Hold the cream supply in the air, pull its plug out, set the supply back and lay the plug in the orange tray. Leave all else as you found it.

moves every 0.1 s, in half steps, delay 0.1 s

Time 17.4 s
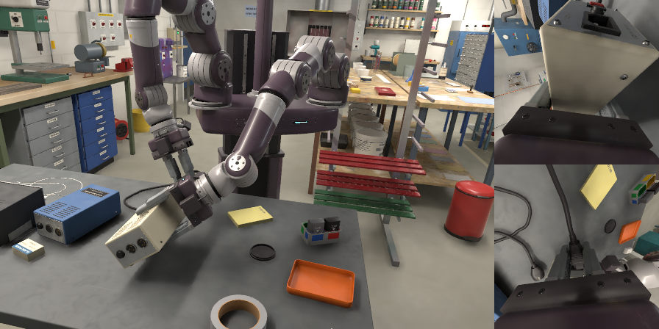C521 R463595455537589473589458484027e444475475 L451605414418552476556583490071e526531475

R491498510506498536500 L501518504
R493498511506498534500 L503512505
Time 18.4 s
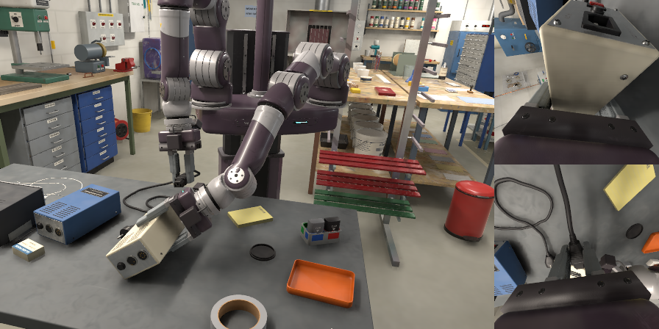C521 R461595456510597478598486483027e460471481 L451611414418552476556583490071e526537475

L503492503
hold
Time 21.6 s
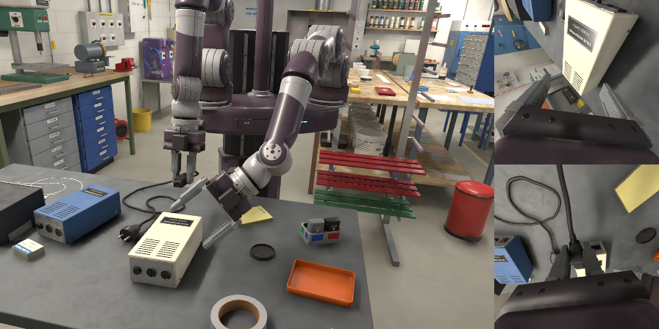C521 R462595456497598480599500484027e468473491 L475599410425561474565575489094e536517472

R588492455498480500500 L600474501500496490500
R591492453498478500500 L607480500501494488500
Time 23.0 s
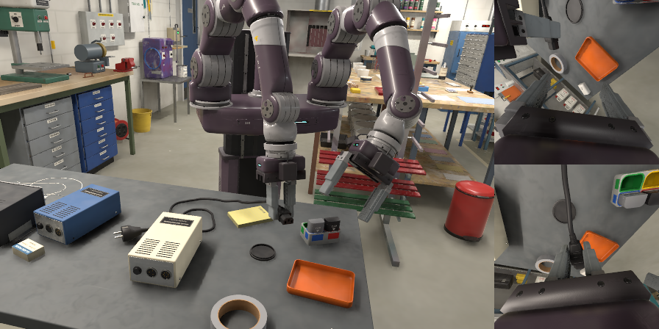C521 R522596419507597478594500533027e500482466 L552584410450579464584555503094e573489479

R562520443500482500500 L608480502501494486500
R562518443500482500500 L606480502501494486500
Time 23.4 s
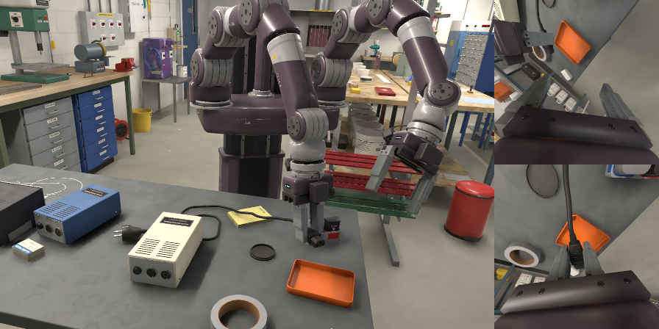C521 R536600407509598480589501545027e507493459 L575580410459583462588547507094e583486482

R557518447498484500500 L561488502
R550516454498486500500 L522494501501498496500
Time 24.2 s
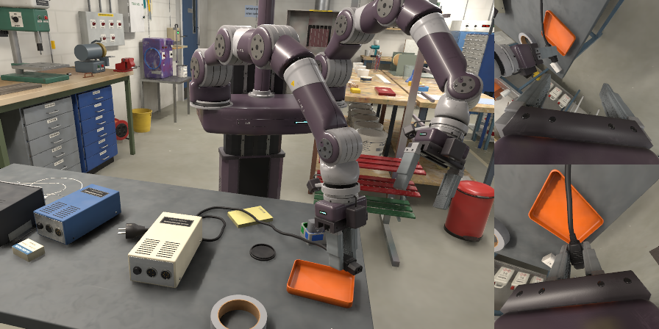C521 R551605393513597481582500558027e513510453 L589577410465585462590542511094e588486483

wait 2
R496498501 L495498503
R494498501
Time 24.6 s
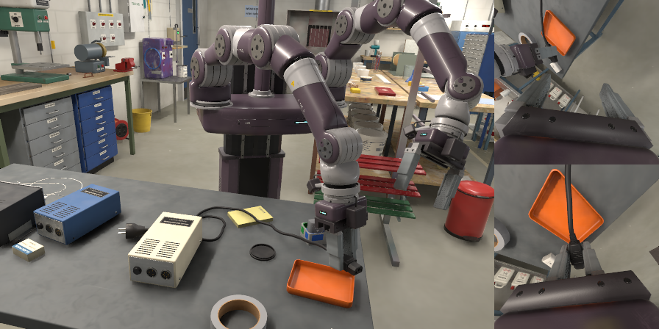C521 R551605393513597481582500558027e513510453 L589577409465585462590542511094e588486483

L496498501
hold
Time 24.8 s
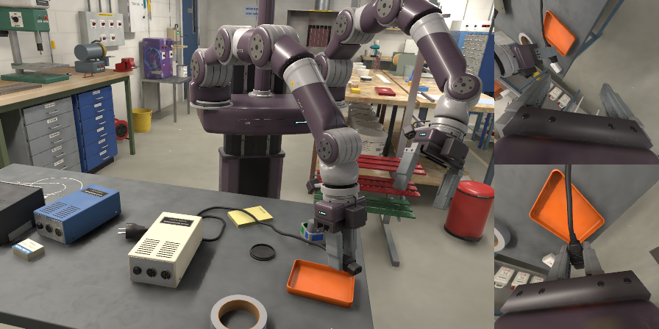C521 R551605393513597481582500558027e513510453 L588577410465585462590542511094e588486483

hold
hold
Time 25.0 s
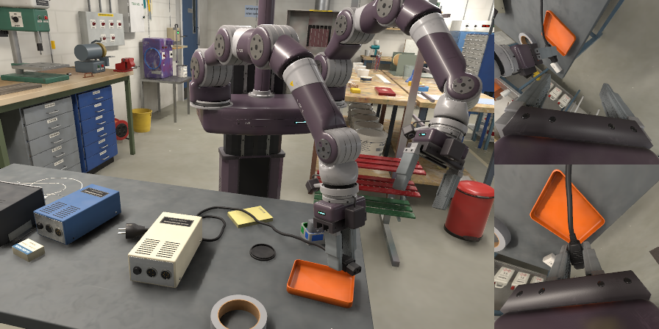C521 R551605393513597481582500558027e513510452 L588577409465585462590542511094e588486483

R489518512502500500500
R479538520503500503500
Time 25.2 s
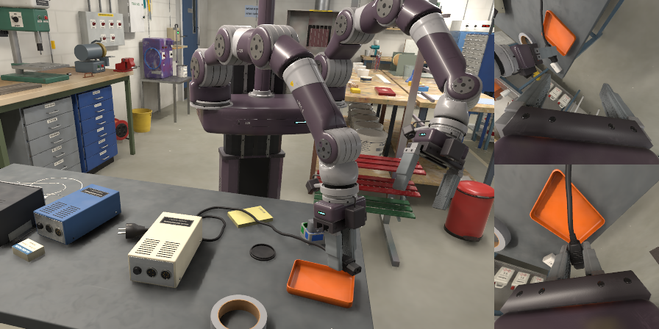C521 R551606393513597481582500558027e513510453 L588577409465585462590542511094e588486483

R477548521505500503500
R477546521505500503500
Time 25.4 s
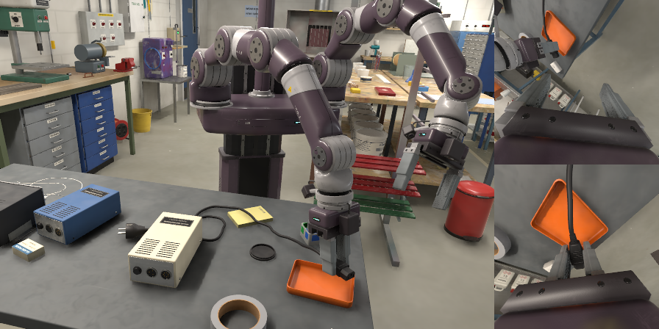C521 R548611395512598483582500558027e513512452 L588577409465585462590542511094e588486483

R482538516
R490530510502498502500
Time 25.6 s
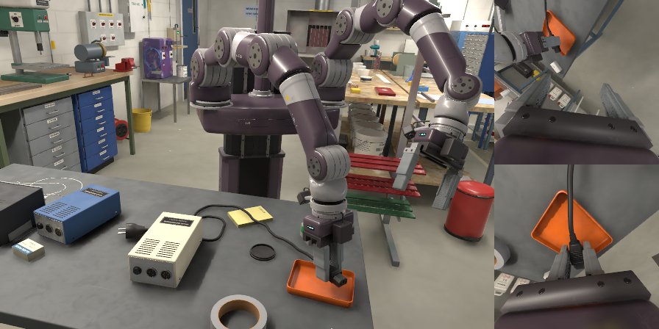C521 R546616397510598485582500558027e513515451 L588577409465585462590542511094e588486483

R495526505
R497522503500500500500
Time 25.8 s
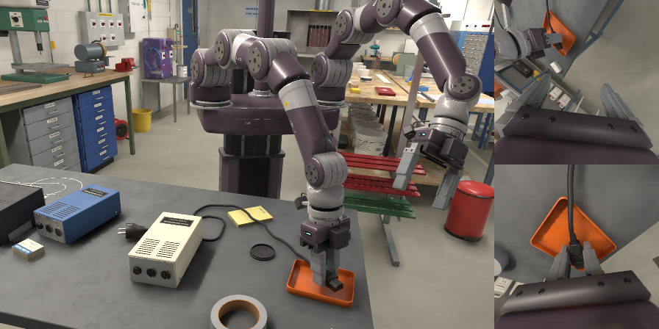C521 R545620398510599486581500558027e513517451 L588577409465585462590542511094e588486483

hold
R498502502
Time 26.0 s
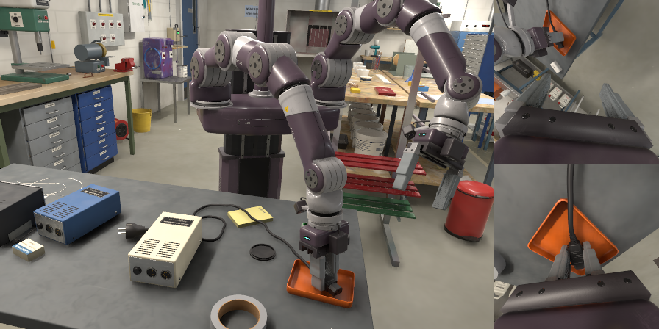C521 R545622398509599486582500558027e513519451 L588577409465585462590542511094e588486483

hold
hold
R500498502498500500531
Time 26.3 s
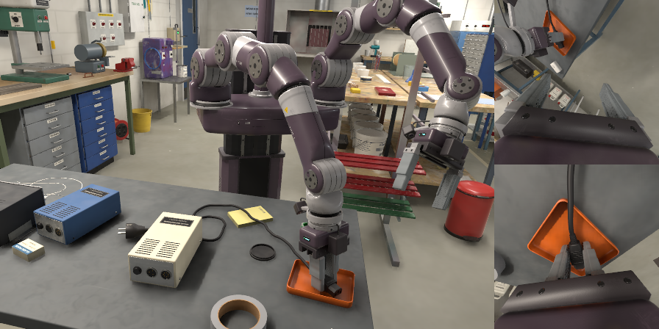C521 R545622398510599486582500558027e513520451 L588577409465585462590542511094e588486483

hold
hold
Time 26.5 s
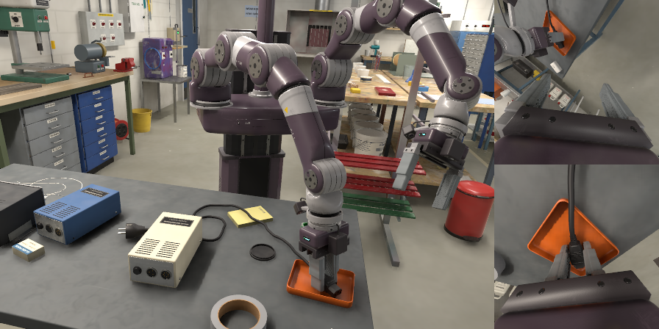C521 R545622398510599486582500558042e513519451 L588577409465585462590542511094e588486483

R498498502
R498496502500500500507
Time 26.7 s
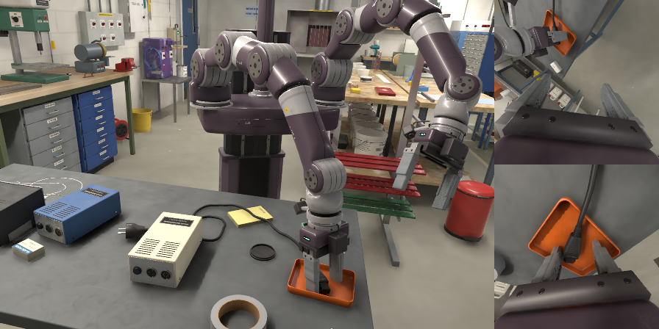C521 R545622398510598485582501558058e513519451 L588577409465585462590542511094e588486483

R498482502
R500466500500500498524
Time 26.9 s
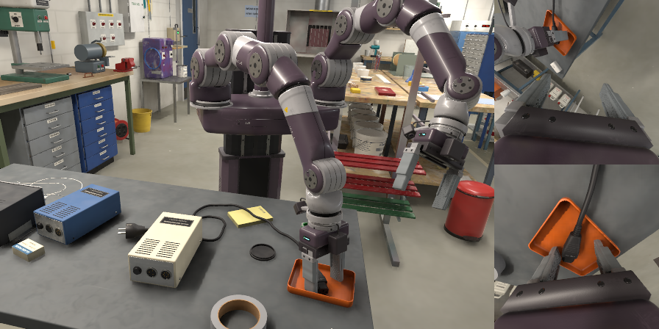C521 R545622398510598486582501558065e513519451 L588577409465585462590542511094e588486483

R498454502
R494448507500500500505
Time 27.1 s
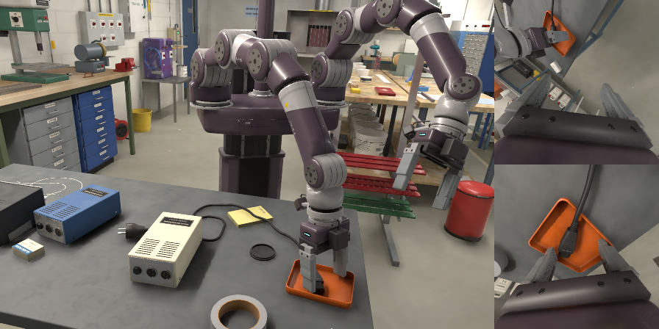C521 R545619398510598486582500558089e512516451 L588578409465585462590542511094e588486483

R488436518498500500500
R481430530497500497500
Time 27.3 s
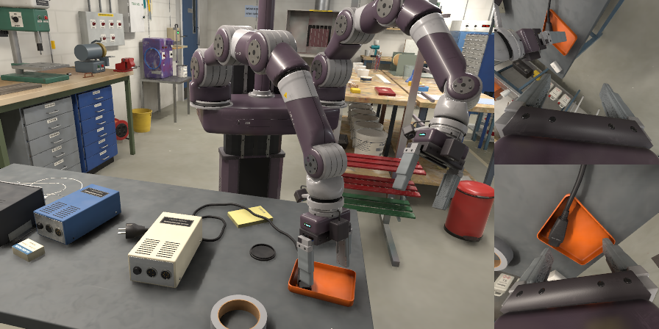C521 R545613398510598485582500558094e512511452 L588577409465585462590542511094e588486483

R473426539497500497500
R469426546497500497500
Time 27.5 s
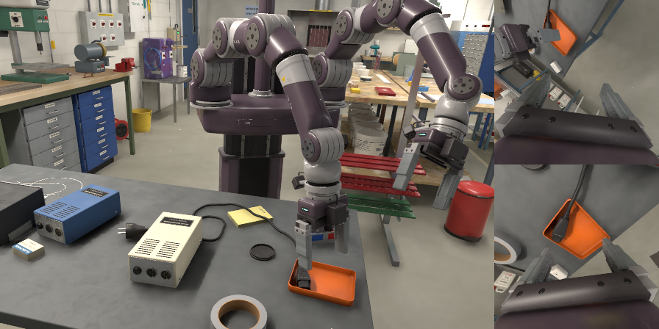C521 R543606401512598484582500558094e510502455 L588578409465585462590542511094e588486483

R466424548497500497500
R469428546497500497500
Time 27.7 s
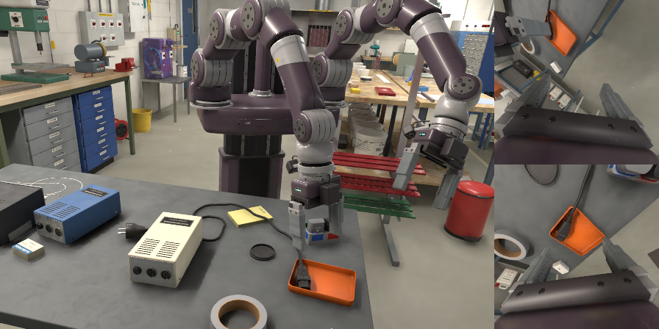C521 R540598406513597482582500558094e507493459 L588577409465585462590542511094e588486483

R481458528
R491486510
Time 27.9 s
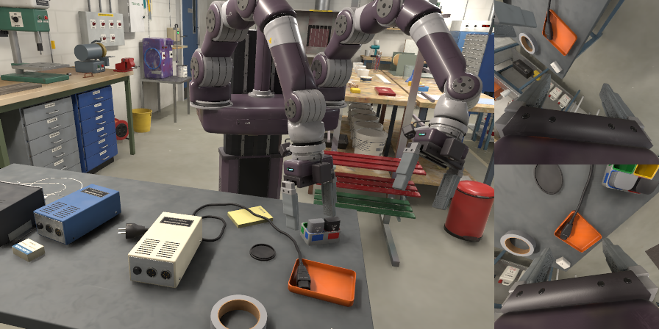C521 R536590411514597480582500558094e504484464 L588577409465585462590542511094e588486483

R498498502
hold
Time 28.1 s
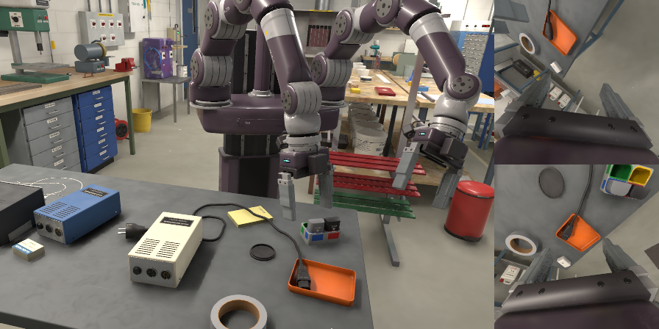C521 R535588412514597480582500558094e503483465 L588577410465585462590542511094e588486483

hold
hold
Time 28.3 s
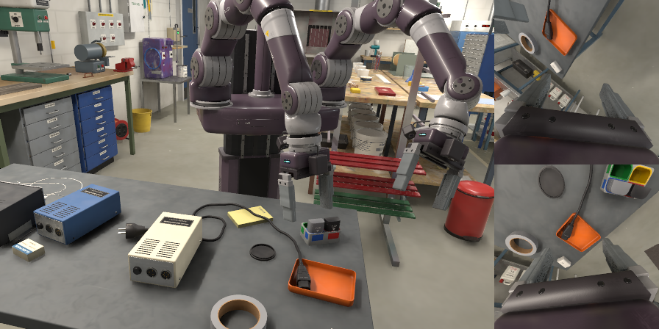C521 R535588412514597480582500558094e503483465 L588578409465585462590542511094e588486483

hold
R499498504
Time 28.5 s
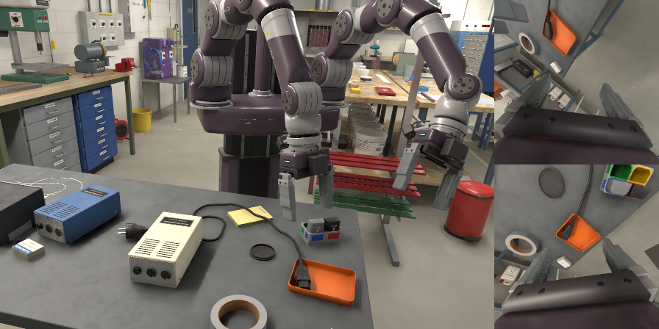C521 R535588412514597480582500558094e503483465 L588577409465585462590542511094e588486483

hold
R500498502
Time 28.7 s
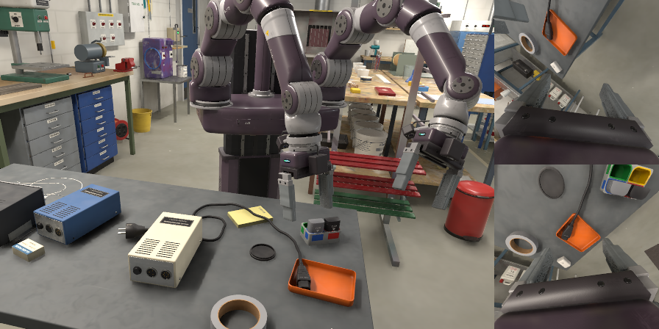C521 R535588412514597480582500558094e503483465 L588577409465585462590542511094e588486483

hold
hold
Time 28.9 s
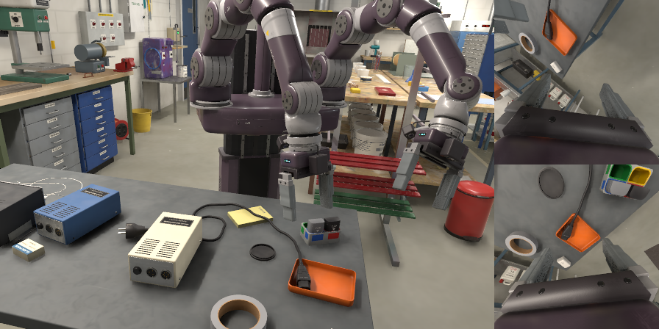C521 R536588412514597480582500558094e503483465 L588577409465585462590542511094e588486483

hold
hold
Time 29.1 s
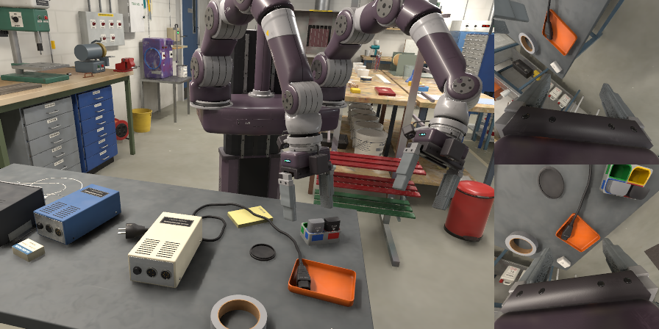C521 R536588412514597480582500558094e503483465 L588577409465585462590542511094e588486483

hold
hold
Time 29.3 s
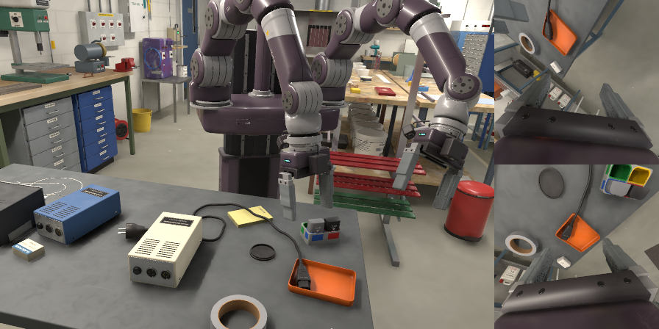C521 R536588412514597480582500558094e503483465 L588577409465585462590542511094e588486483

done
